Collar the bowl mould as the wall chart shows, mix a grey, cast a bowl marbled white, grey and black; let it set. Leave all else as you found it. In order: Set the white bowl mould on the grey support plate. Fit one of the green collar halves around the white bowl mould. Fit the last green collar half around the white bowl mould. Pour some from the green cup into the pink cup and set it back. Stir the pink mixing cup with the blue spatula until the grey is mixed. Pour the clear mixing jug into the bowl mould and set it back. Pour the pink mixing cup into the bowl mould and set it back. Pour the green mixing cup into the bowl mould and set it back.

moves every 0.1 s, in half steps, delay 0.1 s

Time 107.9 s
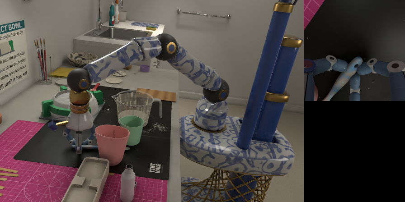C524 R451633436499600500481500598016t500479630i510507630m489507630e515548481

Rt500505498i499496498m501496498
Rt500499500i501500500m499500500
Ri501500500m499500500
Rt500499500i502500500m498500500
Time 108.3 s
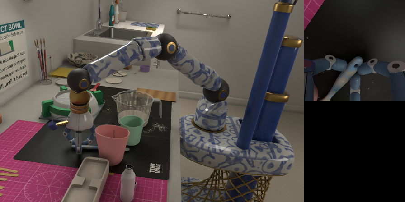C524 R451633436499600500481500598018t500477631i510508630m488509631e515548481

Rt500499499i502500500m498501500
Rt500497499i505502500m495502500
Rt500491502i515507501m486507501
Rt500490504i515507502
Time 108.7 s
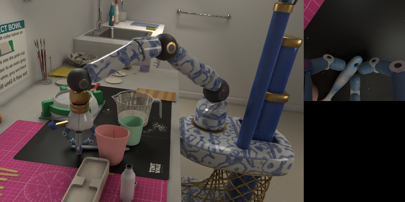C524 R451633436499600500481500598026t500474631i514510630m485510631e515548481

Rt500495502i510505502m491504501
Rt500501499
Ri501500501m499500501
hold
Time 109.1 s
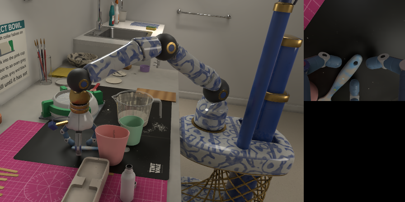C524 R451633436499600500481500598046t500468633i526516632m474515632e515548481

hold
hold
hold
hold
